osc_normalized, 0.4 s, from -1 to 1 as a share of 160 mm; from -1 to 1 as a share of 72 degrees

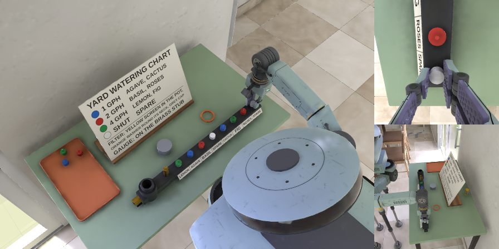R 485 -409 72, 0 -1 -100, 100 0 0, 20. Base. Camera 71 308 1160, 40 -35 -85, -66 -75 0

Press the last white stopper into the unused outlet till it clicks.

[0.000, 0.000, 0.094, 0.000, 0.000, 0.000, 1.00, 0.000, 0.000, 0.000]
